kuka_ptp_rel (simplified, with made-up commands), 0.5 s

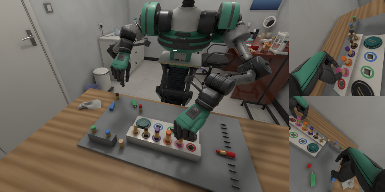R joints 20 48 -14 136 36 -94 40, 428 -219 972, 0 0 -100, 100 1 0, 18, tips 15 24 124, 15 70 125, 6 43 75, -10 40 66, -21 39 59. L joints 56 29 -50 83 54 -65 -2, 594 81 890, 0 1 -100, -77 64 1, 7, tips 16 -30 124, 16 -60 126, 7 -45 63, -11 -42 56, -22 -41 51. Torso joints 274. Base. Camera 928 51 1292, -77 -26 -59, -32 95 0

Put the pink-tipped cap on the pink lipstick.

R: GRIP(17.9)
L: PTP_REL {A1 -0.12, A2 0.04, A3 -0.03, A4 0.07, A5 -0.06, A6 0.09, A7 0.04}
L: GRIP(9.1)
L: SET_thumb({thumb_x -1.3, thumb_y 12.0, thumb_z 3.0})
L: SET_index({index_x -1.6, index_y -12.2, index_z 3.5})
L: SET_ring({ring_x 0.2, ring_y 1.1, ring_z 0.3})
